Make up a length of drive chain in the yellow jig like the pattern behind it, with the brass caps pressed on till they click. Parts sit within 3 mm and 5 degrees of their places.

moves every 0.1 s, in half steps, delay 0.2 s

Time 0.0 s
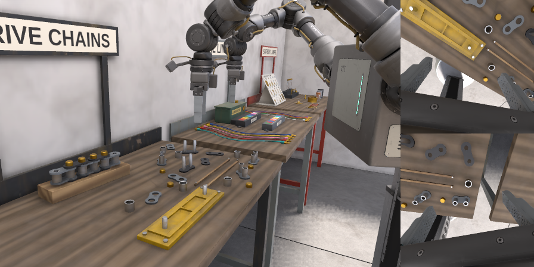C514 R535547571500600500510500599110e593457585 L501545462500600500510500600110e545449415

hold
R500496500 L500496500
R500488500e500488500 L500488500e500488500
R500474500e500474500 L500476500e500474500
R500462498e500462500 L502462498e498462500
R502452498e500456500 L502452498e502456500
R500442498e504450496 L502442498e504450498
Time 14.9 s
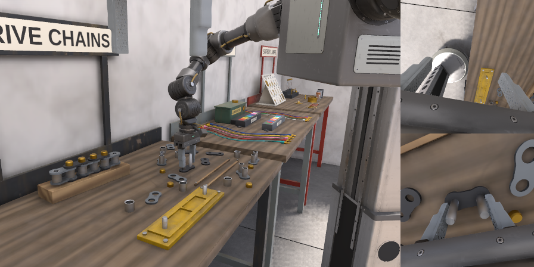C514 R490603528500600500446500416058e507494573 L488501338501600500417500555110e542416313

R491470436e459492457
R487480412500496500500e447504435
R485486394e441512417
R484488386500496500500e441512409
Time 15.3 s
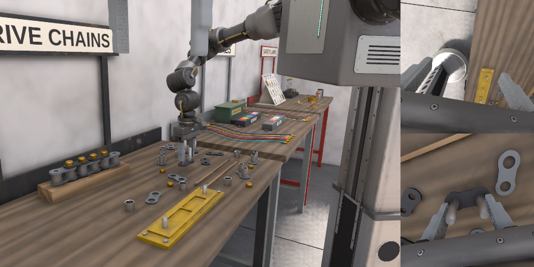C514 R489596519500600500446500416058e500493566 L488501338501600500417500555110e542416313

R484490386500496500500e445512401
R486492386500496500500e451512397 L502500500
R486494386500496500500e457512395
R486496386e463510392
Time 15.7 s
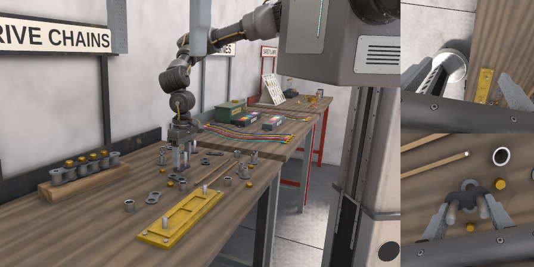C514 R486594496500600500449500414058e489495547 L487501338501600500417500555110e542416313

R483498388500496500500e471510394
R484498386e477508390
R485500388500496500500e485510390
R488502386e491508390
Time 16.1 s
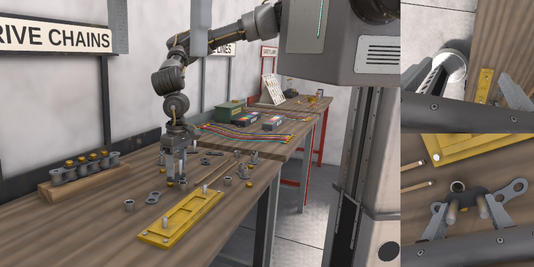C514 R482594474500600500451501413058e483498525 L488501338501600500417500555110e542416313

R497504388498496502500e499510392
R507504390498496502500e505508392
R523504400
R533504414500498500500
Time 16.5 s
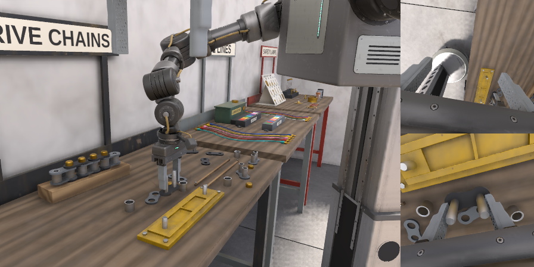C514 R481595451500600500453500412058e482499503 L488501338501600500417500555110e542416313

R537504434500498500500
R531504448
R522508466500498500500
R514510480
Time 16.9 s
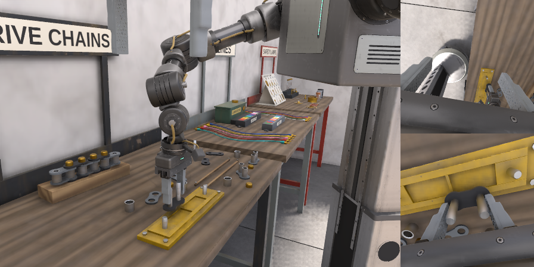C514 R487596434500600500454500411058e486502488 L488501338501600500417500555110e542416313

R508506492
R502500496
hold
hold
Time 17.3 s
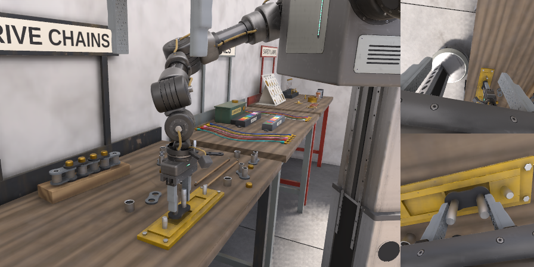C514 R489598431500600500455500411058e487503485 L488501338501600500417500555110e542416313

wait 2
R496498502
R496500502498502500500
R496504500
R500508500
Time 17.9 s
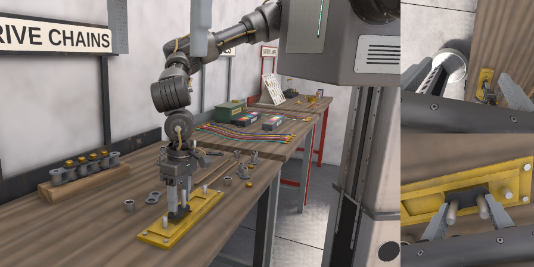C514 R489598431500600500455500411058e487503485 L488501338501600500417500555110e542416313

R500508500
R502508500
R502508500
R502510500
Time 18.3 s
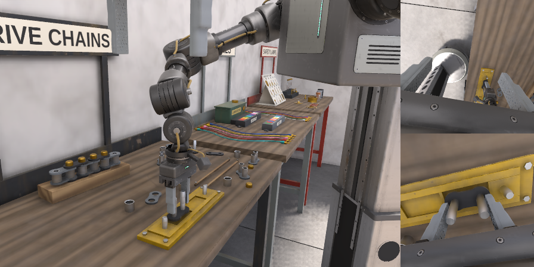C514 R489600431500600499454500411058e487504485 L488501338501600500417500555110e542416313

R500510502
R500506502
hold
hold
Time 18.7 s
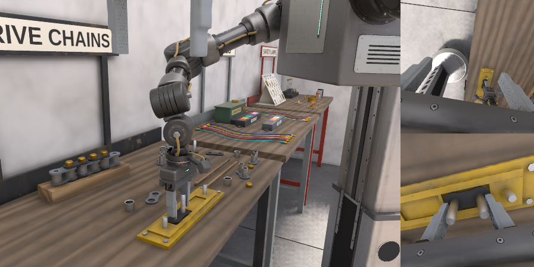C514 R489602431500600500454500411058e488505485 L488501338501600500417500555110e542416313

R500500500500500500512
hold
hold
hold
hold
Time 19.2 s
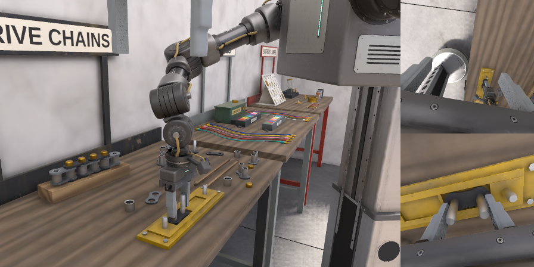C514 R489602431500600500454500411070e488505485 L488501338501600500417500555110e542416313

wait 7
R500486500
R500468500
R500448502
R502442508500500500503e480454508
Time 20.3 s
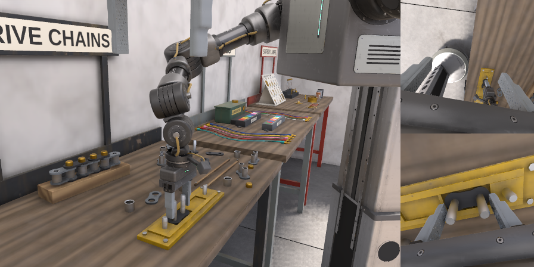C514 R489600431500600500454500411070e487504486 L488501338501600500417500555110e542416313

R502450526500504500500e476446520
R501468550502508500500e475452538
R501486578500514500500e479476568
R501496598500516500500e485494592
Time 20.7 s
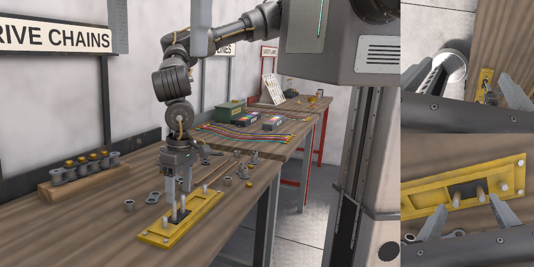C514 R489590434500600500453499412073e483495490 L488501338501600500417500555110e542416313

R503502612500518498500e491500606
R502504616500520498500e497498610
R502504616500520500500
R502502614500520500500
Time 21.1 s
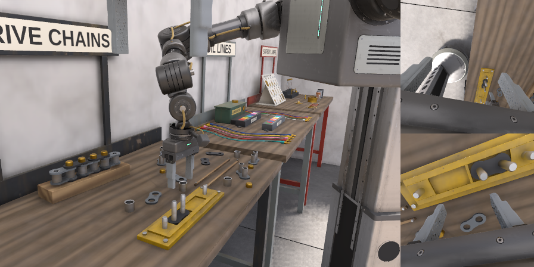C514 R489589453500600500443500418073e480493510 L488501338501600500417500555110e542417313

R502502614500518500500
R500502614502518500500
R500502616502520500500
R502502614500520498500
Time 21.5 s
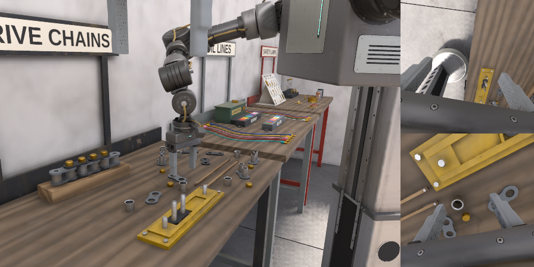C514 R489590476499600499433499426073e484493533 L488501338501600500417500555110e542417313

R502502616500520498500
R502502616500518500500
R502502614500520500500
R502502616500520500500
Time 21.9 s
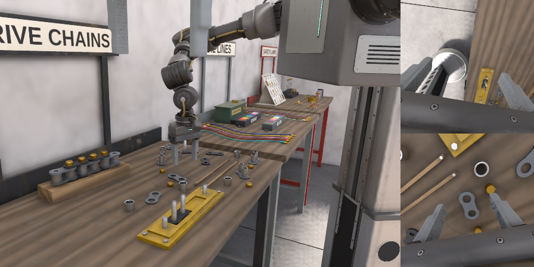C514 R490590500500600500423500436073e493491556 L488501338501600500417500555110e542416313

R500502614502520500500
R500502614502518500500
R500502614500520500500
R502502614500520500500
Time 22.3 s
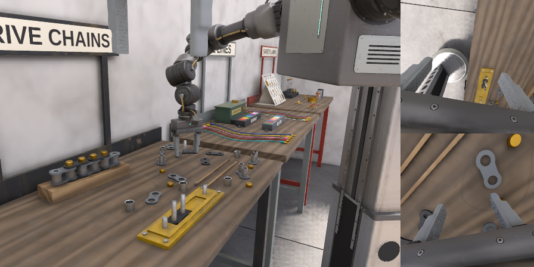C514 R490590523500600500415500447073e506488574 L488501338501600500417500555110e542416313

R502502614500520500500
R502502614500518500500e563476551
R500502614500520500500e561478545
R501500612500520502500e556480537
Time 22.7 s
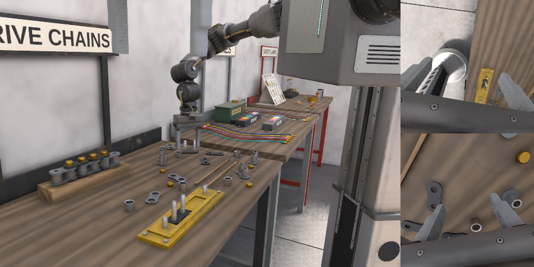C514 R490591546500600500409500460073e520484587 L488501338501600500417500555110e542417313

R503500606502518500500
R503502594502516500500
R501502578500512500500
R499500562500510500500
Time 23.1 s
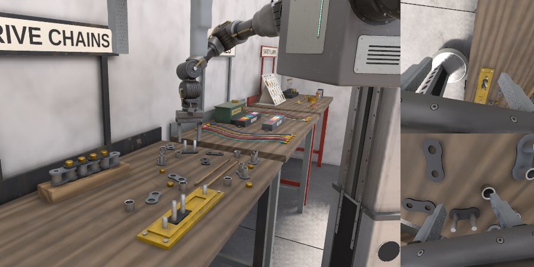C514 R491591568500600500404500472073e530481593 L488501338501600500417500555110e542417313

R499500544500508500500
R502500528
R502500514
hold
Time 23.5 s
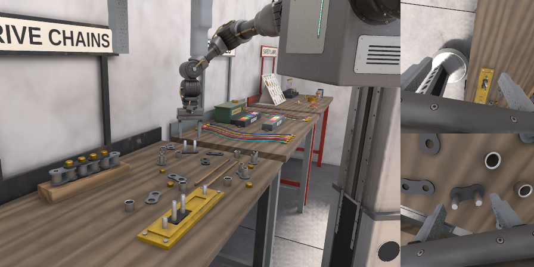C514 R491592580500600500402500478073e533480595 L488501338501600500417500555110e542417313

R500500500
hold
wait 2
R500512500500504502500
R500526500500508502500
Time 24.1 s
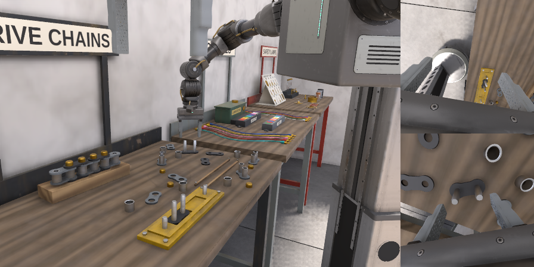C514 R491592581500600500402500478073e534480595 L488501338501600500417500555110e542417313

R502540500
R500546500
R500544500
R500536500
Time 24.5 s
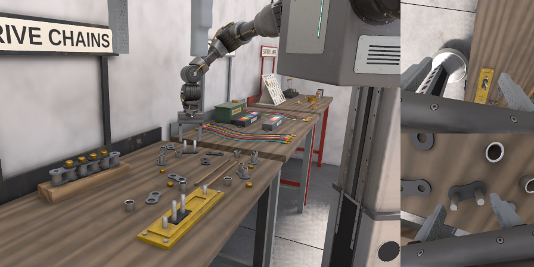C514 R491599581500600500402500482073e531484593 L488501338501600500417500555110e542417313

R500524500
R500516500
hold
hold
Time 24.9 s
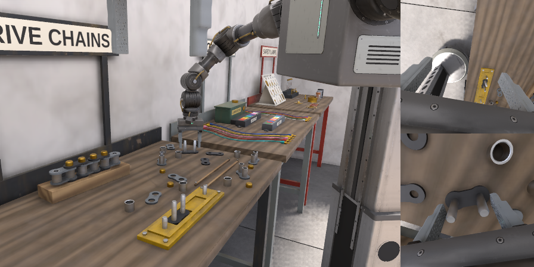C514 R491604581500600500402500482073e529487591 L488501338501600500417500555110e542417313

R500500500
R500500500500500500460
R500500500500500500460
R500500500500500500460
R500500500500500500460
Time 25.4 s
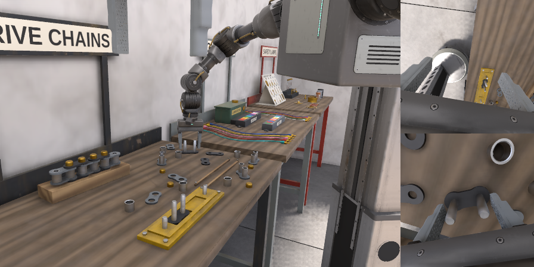C514 R491605581499600500402499482061e529487591 L488501338501600500417500555110e542417313

R500500500500500500490
R500500500500500500490
R500500500500500500490
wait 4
R502482500
R502466498
R500450490500498500500
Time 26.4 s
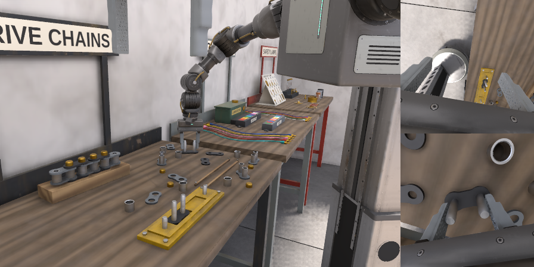C514 R491604581500600500402500482058e530487592 L488501338501600500417500555110e542417313

R498446474500494500500
R499458446500490500500e492480500
R497476418500484500500
R497488394500480500500
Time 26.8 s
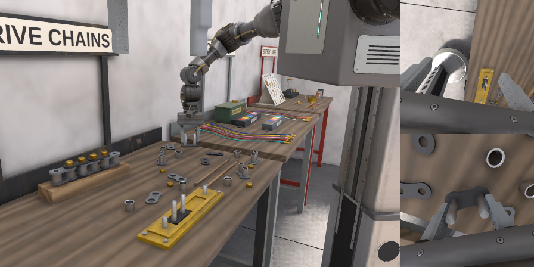C514 R491595576499600500402499478058e532482594 L488501338501600500417500555110e542417313

R498492384500478498500
R498494380500478500500
R498494380500476500500
R500494380500476500500e431516447
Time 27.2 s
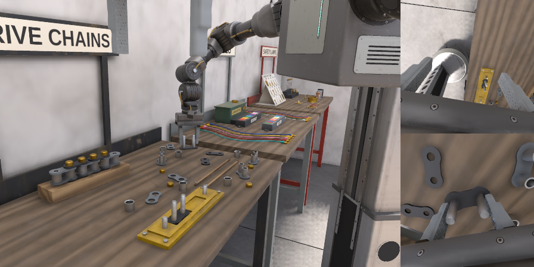C514 R490593554500600500407500464058e522484588 L488501338501600500417500555110e542417313

R498494378500476498500e423514437
R498494380498478500500e427516431
R498494380498478500500
R498494380500478500500
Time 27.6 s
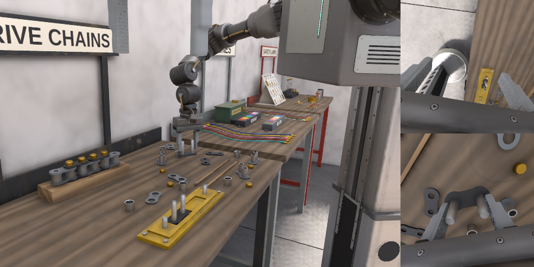C514 R490592530500600500414500450058e508487576 L488501338501600500417500555110e542416313

R498494382500476500500
R500492382500476500500
R500492380500476500500e437512393
R498492380500478500500e441506387
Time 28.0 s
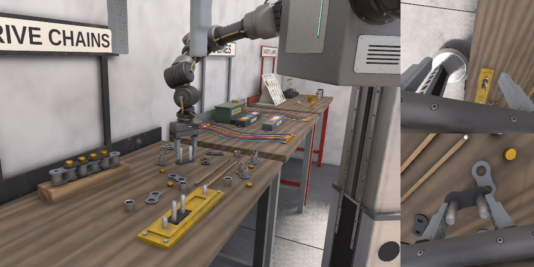C514 R489591506500600500423500436058e495492559 L488501338501600500417500555110e542416313

R498494382500478500500
R500494382500478500500
R504494380498478500500
R514492384500478500500
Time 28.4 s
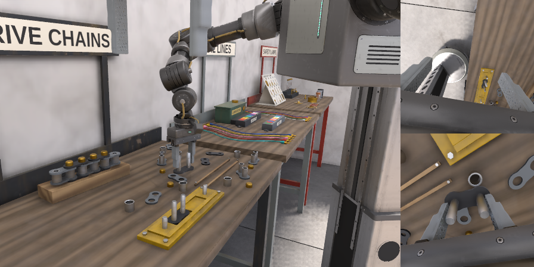C514 R489590482500600500434500425058e485494536 L488501338501600500417500555110e542417313

R527494388500476500500
R537500402500478500500
R541510419498482500500e501514414
R535526444498486500500
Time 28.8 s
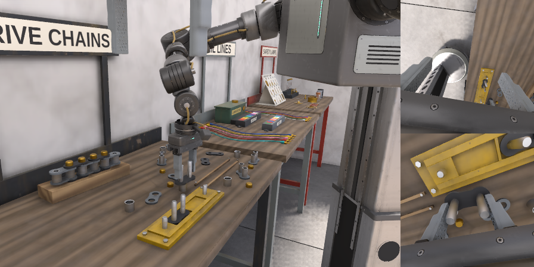C514 R493590460500600500447500415058e481496513 L488501338501600500417500555110e542417313

R524540466500488500500
R514538484500492500500
R506526492
R502512496500498500500
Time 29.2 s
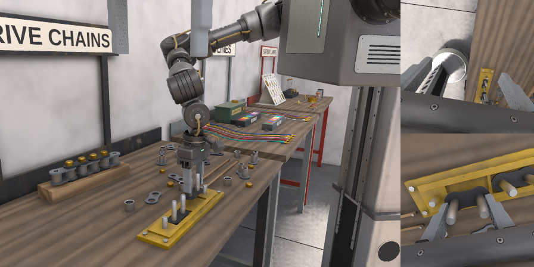C514 R499596451500600500454500411058e483501503 L488501338501600500417500555110e542416313

R502504498500498500500
hold
hold
hold
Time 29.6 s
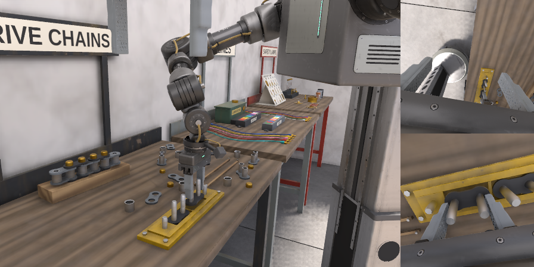C514 R499598450500600500455500411058e484503503 L488501338501600500417500555110e542416313

R500500502
R500504500
R500510500
R500510500
R500510500
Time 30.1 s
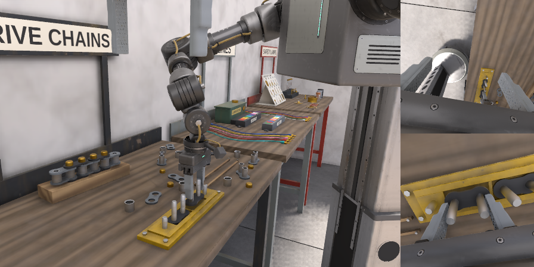C514 R499599450500600500455500411058e484503503 L488501338501600500417500555110e542416313

R500510500
R500508500
hold
hold
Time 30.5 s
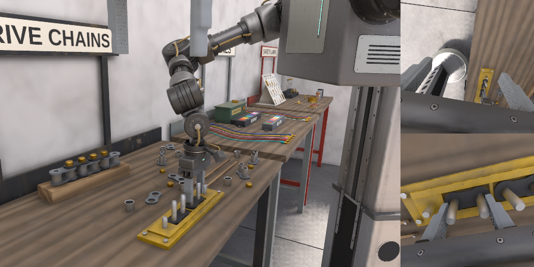C514 R499602450500600500455500411058e485505503 L488501338501600500417500555110e542416313

hold
R500500500500500500512
hold
hold
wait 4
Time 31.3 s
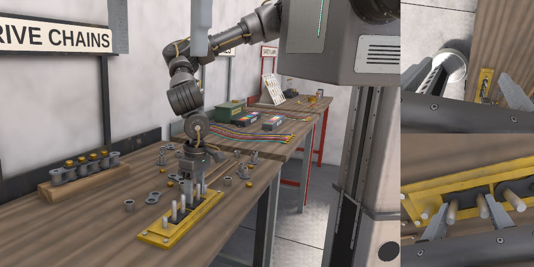C514 R499602450500600500455500411061e485505503 L488501338501600500417500555110e542416313

hold
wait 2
R502484502
R502468502
R500448502
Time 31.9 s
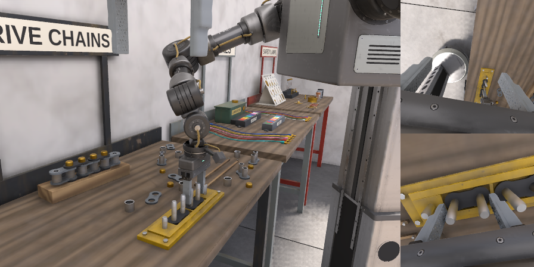C514 R499601450500600500455500411070e484504503 L488501338501600500417500555110e542416313

R504442506500500500506
R514450520500494500500e484454510
R527470538500488500500e484454518
R541486565500480500500e492474536
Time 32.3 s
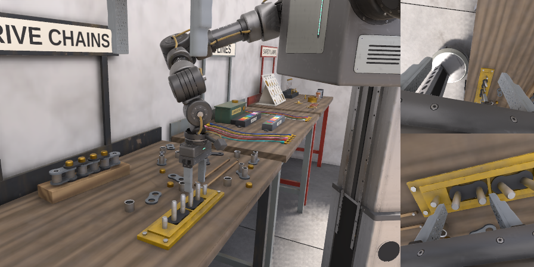C514 R500591452500600500456499410076e482497504 L488501338501600500417500555110e542416313

R553496581500476498500e497492554
R561504593500472498500e505508564
R563508595500472500500
R565512595500472500500
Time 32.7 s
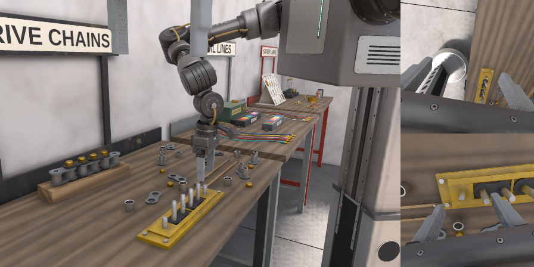C514 R510589467500600500471500404076e481494514 L488501338501600500417500555110e542417313

R565514593502472500500
R565516593502472500500e527538578
R563516593500472500500e537540588
R563516595500472498500e545534597
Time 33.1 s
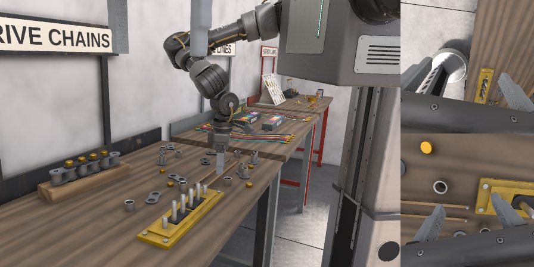C514 R523592486500600500490500400076e485500528 L488501338501600500417500555110e542417313

R563514593500472500500e551530599
R559514587500474500500e561524603
R553512579502478500500e565522605
R541510565502482500500e567514597
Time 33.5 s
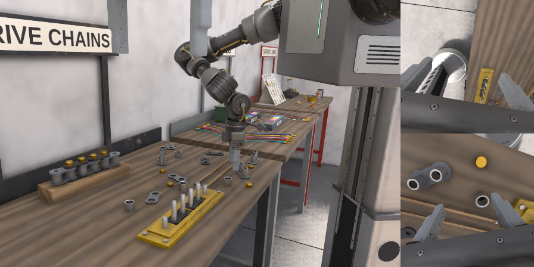C514 R535595504500600500510500400076e495506549 L488501338501600500417500555110e542417313

R533508550500484500500e565504585
R524506536500488500500
R516504524
R508502512500498500500
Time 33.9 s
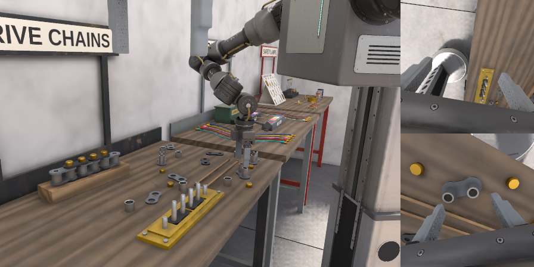C514 R542596515500600500521500402076e507508566 L488501338501600500417500555110e542416313

hold
hold
hold
hold
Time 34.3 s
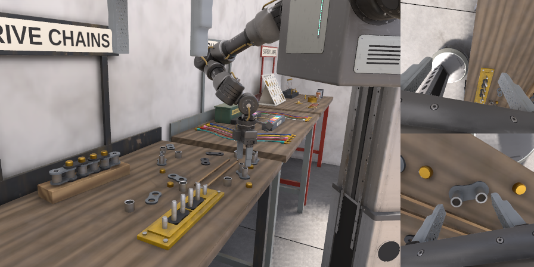C514 R543597517500600500522500402076e510508569 L488501338501600500417500555110e542417313

R500512498500504500500
R500528496498508500500
R502542498498508500500
R502546500
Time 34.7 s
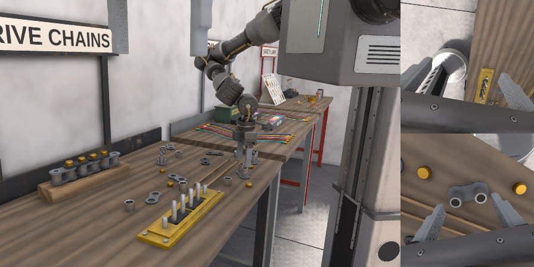C514 R543599516500600500519500402076e512509569 L488501338501600500417500555110e542416313

R500538500
R500526500
R500512500500500500500
hold
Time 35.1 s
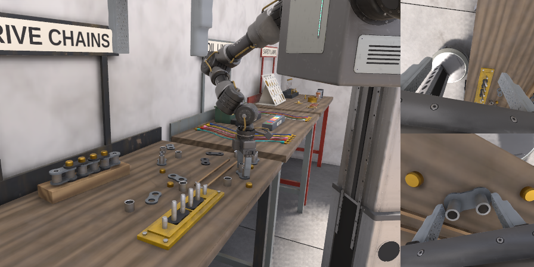C514 R543607516500600500517500402076e517513572 L488501338501600500417500555110e542416313

hold
R500500500500500500460
R500500500500500500460
R500500500500500500460
R500500500500500500460
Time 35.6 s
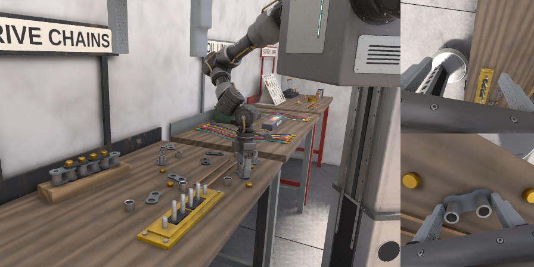C514 R543608516500600500517500402076e518513572 L488501338501600500417500555110e542416313

R500500500500500500490
R500500500500500500490
R500500500500500500490
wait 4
R500482498
R498466494
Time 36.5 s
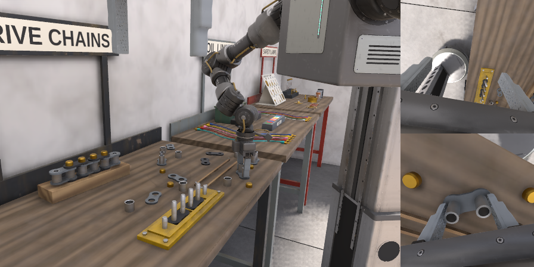C514 R543608516500600500517500402064e518513572 L488501338501600500417500555110e542416313

R492452476500504500500
R487450456500508500500
R473460428502514500500e384498356
R461474403502516500500e384494324
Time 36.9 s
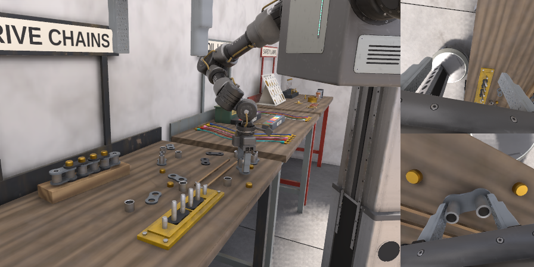C514 R542599512500600499515499401064e508511564 L488501339501600500417500555110e542416313

R455484389502518500500e404488319
R458486385502518500500e432484337
R460486385500518500500e452478359
R459484387500518500500e462462371
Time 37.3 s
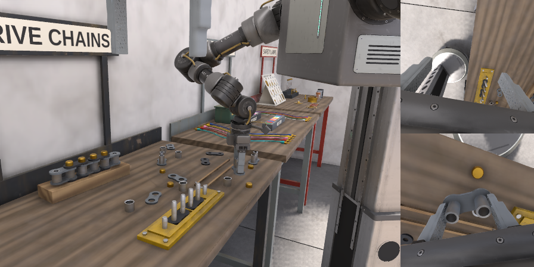C514 R534595492500600500503500400064e489510531 L487501338501600500417500555110e542417313

R455484389500518500500e468450382
R453484387500518500500e477454396
R451486387498518500500e491466414
R451486389498518500500e497472426
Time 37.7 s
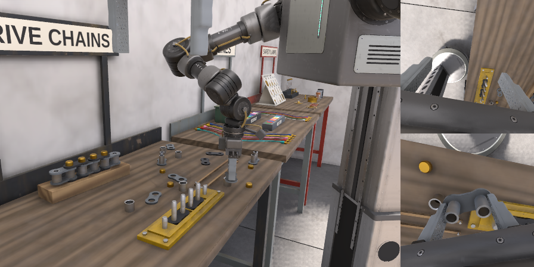C514 R525593469500600500490500400064e483502507 L488501338501600500417500555110e542417313

R449486391498518500500
R449486391500518502500
R449484393500518502500
R447484391500518500500
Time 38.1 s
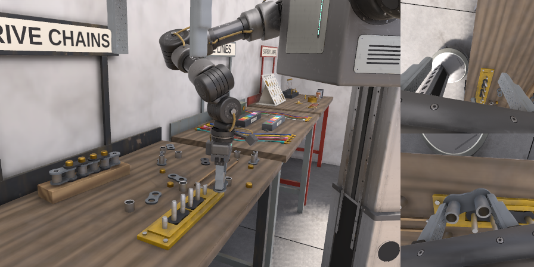C514 R515590447500600500478500402064e483497492 L488501338501600500417500555110e542416313

R441484397498518500500
R433486407498518502500
R421486435498516502500
R412490463500516500500
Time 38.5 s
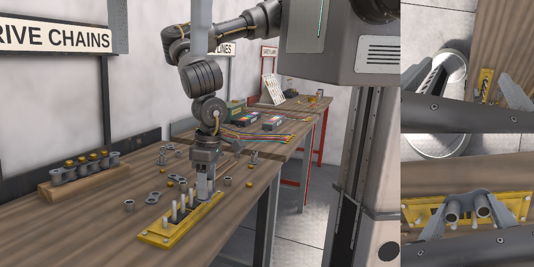C514 R503587426500600500466500406064e486493478 L488501338501600500417500555110e542416313

R416496485500514500500
R430502495500510502500
R454508499498506502500
R476512500
